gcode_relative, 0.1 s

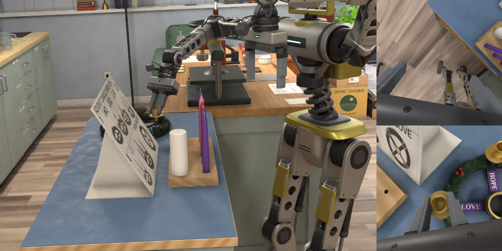R 442 -367 967, 52 25 -82, 43 -90 0, 28. L 457 306 1204, 0 0 -100, 0 -100 0, 110. Base. Camera 1261 1358 1507, -46 -83 -30, -87 49 -4

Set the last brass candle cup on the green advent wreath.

T1 G91 G1 X-0.7 Y-2.0 Z-1.5 A0.2 B0.0 C-0.5 S0.5
